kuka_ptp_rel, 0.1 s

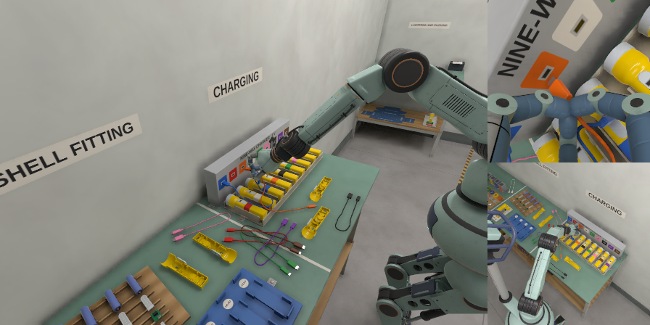R joints -24 45 86 -96 22 -74, 681 220 104, 72 -5 -69, -69 -10 -72, 0, tips 0 -6 131, 7 4 133, -8 4 133. Torso joints 268. Base. Camera 198 924 679, 51 -68 -53, -81 -58 -4

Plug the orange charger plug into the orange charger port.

PTP_REL {A1 -0.27, A2 0.25, A3 0.67, A4 -4.42, A5 1.86, A6 4.61}
